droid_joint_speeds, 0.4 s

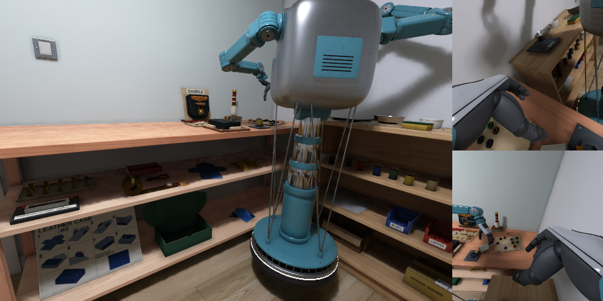R joints 68 106 -33 127 130 -67 26, 298 -299 1324, -12 48 -87, 97 24 0, 32, tips 15 14 125, 15 79 125, 6 44 74. L joints 63 39 -71 95 94 -65 -29, 419 98 1006, -20 0 -98, -18 98 3, 78, tips 15 0 124, 21 -94 126, 4 -93 126. Torso joints 422. Base. Camera -1001 443 996, 97 -4 -24, -3 -100 5

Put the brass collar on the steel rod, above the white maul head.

[0.00, 0.00, 0.00, 0.00, 0.00, 0.00, 0.00, 0.67, 0.000, 0.000, 0.000, 0.000, 0.000, 0.000, 0.000, 0.000, 0.000, -0.05, -0.17, 0.06, -0.90, 0.45, -0.60, -1.24, 0.18, 0.000, 0.000, 0.000, 0.000, 0.000, 0.000, 0.000, 0.000, 0.000, 0.000, 0.000, 0.000, 0.000]
